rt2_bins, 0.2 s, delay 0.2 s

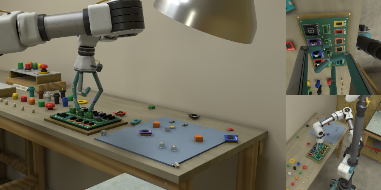R 416 -156 53, -7 5 -100, -83 55 8, 52, tips 0 -26 201, -38 -22 123, -23 14 199. Base. Camera -448 -1244 418, 72 66 -22, 67 -74 2

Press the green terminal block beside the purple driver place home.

0 129 128 130 128 128 128 177 128 127 127 128 128 128 128 128 128 128 128 128
